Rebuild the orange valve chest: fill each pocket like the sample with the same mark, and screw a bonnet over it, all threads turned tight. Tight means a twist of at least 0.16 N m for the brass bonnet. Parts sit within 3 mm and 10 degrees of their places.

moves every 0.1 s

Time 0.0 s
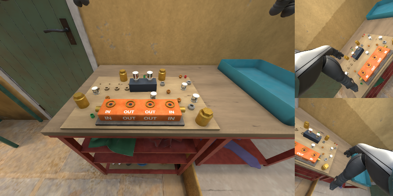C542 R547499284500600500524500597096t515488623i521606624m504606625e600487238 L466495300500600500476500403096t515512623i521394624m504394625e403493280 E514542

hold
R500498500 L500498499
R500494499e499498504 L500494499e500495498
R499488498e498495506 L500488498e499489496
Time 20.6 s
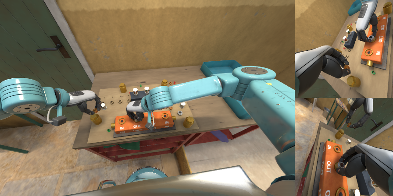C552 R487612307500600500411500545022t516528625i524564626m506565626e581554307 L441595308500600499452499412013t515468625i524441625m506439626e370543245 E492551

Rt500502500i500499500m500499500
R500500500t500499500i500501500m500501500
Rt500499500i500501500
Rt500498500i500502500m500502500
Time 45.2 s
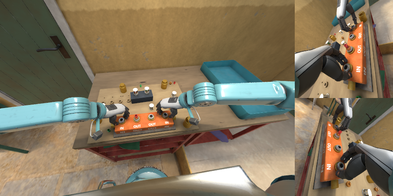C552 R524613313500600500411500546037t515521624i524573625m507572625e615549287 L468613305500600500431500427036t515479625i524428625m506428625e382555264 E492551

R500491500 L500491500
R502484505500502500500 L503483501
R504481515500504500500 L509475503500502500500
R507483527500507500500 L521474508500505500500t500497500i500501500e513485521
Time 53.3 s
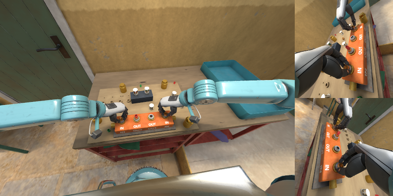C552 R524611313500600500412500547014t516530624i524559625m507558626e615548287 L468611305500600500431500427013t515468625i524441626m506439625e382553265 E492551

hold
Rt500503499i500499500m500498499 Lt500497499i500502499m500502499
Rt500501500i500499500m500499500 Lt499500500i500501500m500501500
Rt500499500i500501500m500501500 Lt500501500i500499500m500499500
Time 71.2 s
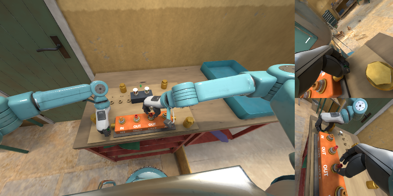C552 R506606310500600500420500559023t515528625i524566625m507566626e598548301 L449624297500600500481500598006t515464624i523445625m507442625e397558278 E492551

R504492505500503500500 L501465500500499500500
R507494509500505500500 L502466501500493500500t501494498i499503499
R510498512500507500500 L504473502500486500500
R512500514500508500500 L505482502499483500500m499503498
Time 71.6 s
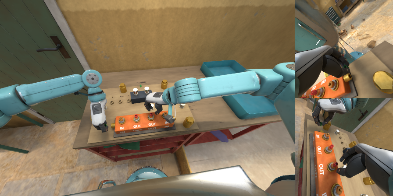C552 R508604313500600500424500565023t515528625i524566625m507566626e600547300 L450611297499600500471499596006t515464624i524445625m507442625e394552277 E492551

R512500515500509500500 L506488502499482499500e492493495
R512500515500509500500 L505492502500481499500
R512500514500508500500e505495497 L505493503500481500500
R512500514500508500500e505496497 L506494503500482500500
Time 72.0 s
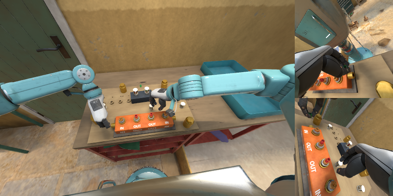C552 R514604319500600500432500574023t515528625i524566625m507566626e603546298 L452606298500600500446500584005t515464624i523445625m506442625e391550275 E492551

R511500514500508500500 L506494503500482500500
R512501514500508500500 L505495502500481500500
R512500514500509500500 L505496502500481500500
R512500514500509500500 L505497502500482499500
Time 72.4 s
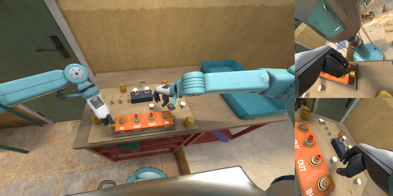C552 R519603325500600500442500582023t515528625i524566625m507566626e606546296 L455604299499600500425500567005t515464624i523445625m506442625e387549272 E492551

R511501514500508500500 L506497503500482499500
R511501514500508500500 L506497503500482500500
R512501515500508500500 L506497502500482500500e492495492
R512501514500508499500 L505497502500481500500
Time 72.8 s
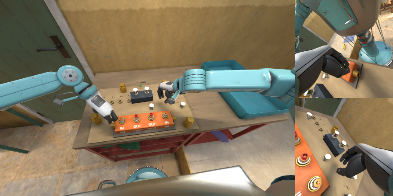C552 R524604332500600500452500588023t515528625i524566625m507566626e607546295 L457603300500600500411500545005t515464624i523445625m506442625e384549268 E492551

R512501514500509499500 L505497503500481500500
R511501514501509500500 L505499503500482500500
R511502515501508500500 L506499502500482499500
R512502515500508500500 L505499502500482499500t500494499
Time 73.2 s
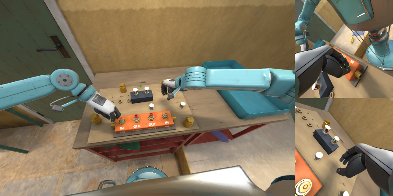C552 R528604338500600500464500593023t515528625i524566625m507566626e608546295 L460602301500600500402500519005t515464624i523445625m506442625e381548265 E492551

R512503514500508500500 L505499502500481500500
R512503514500509500500 L505499502500481500500
R512503514500509500500 L506499502500482500500e495493495
R511503514500508500500 L506499503500482500500
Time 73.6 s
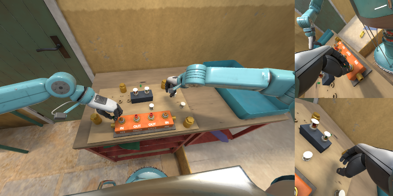C552 R534606344500600500476500597023t515528625i524566625m507566626e608547294 L462602302500600500400500492005t515464624i523445625m506442625e379546263 E492551

R511504514500508500500e499498501 L505499503500481500500
R511505514500508500500 L505500502500481500500
R511504514500508500500 L505500502500482500500
R512505514500508500500 L506500502500482500500
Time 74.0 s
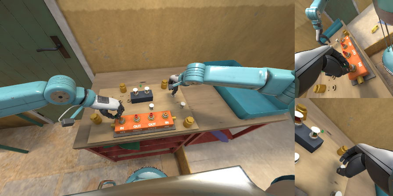C552 R538607350500600500487500599023t515528625i524566625m507566626e608547295 L464601303500600500406500465005t515464624i523445625m506442625e379545262 E492551

R512506514501508500500t500498500i500502500m500502500 L506500502500481500500
R512507514501509500500t500492500i500507500m500508500 L506500502500481500500
R511508514500509500500i500507500 L505500503500482500500
R510511513500507500500 L505500503500483500500
